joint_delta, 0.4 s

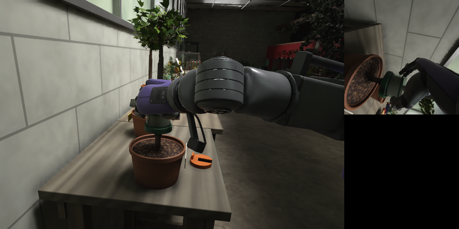R joints -32 99 87 -66 -74 7, 675 157 1037, 20 -85 -49, 98 18 9, 62, tips 14 7 123, 23 82 123, 6 86 123, -8 29 65, -17 31 56. Torso joints 553. Base. Camera 507 596 1180, 27 -92 -29, -95 -30 5

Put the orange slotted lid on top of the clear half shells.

R454522502533445491531t501485499i500519497m500517499r500502511l500501510 B500500500
